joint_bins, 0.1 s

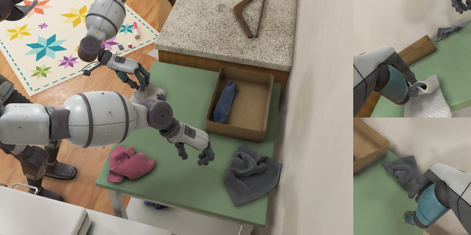R joints 137 39 -124 88 -107 41 -123, 901 -210 120, 0 0 -100, 100 9 0, 34, tips 21 31 153, 30 85 154, 6 85 154. L joints 114 47 -115 139 5 -91 109, 611 114 73, 41 3 -91, -91 -7 -41, 2, tips 21 -47 152, 30 -68 154, 5 -70 154. Torso joints 407. Camera 1004 -855 1079, -16 63 -76, 97 23 -1

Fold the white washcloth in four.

128 128 128 128 128 128 128 72 128 128 128 128 128 128 128 128 128 126 126 127 129 125 124 130 0 128 128 128 128 128 128 128 128 128 128
